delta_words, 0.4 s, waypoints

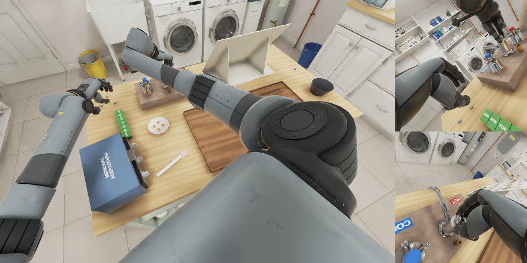R -166 495 679, -2 100 0, 63 2 78, 20, tips 16 28 123, 25 65 125, 6 64 124, -13 42 57. L -388 486 510, 4 88 46, -8 47 -88, 32, tips 17 -23 124, 26 -71 125, 6 -71 124, -15 -71 121. Base. Head -40 57. Camera 634, 0 83 55, 100 0 0

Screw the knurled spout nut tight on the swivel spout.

R right 1 up 1 ccw 12 open 3t500499500i500502500m500501500r500499501 L right 0 tipaway 1 open 1t500500500i500500500m500501500r500500500 B500500500
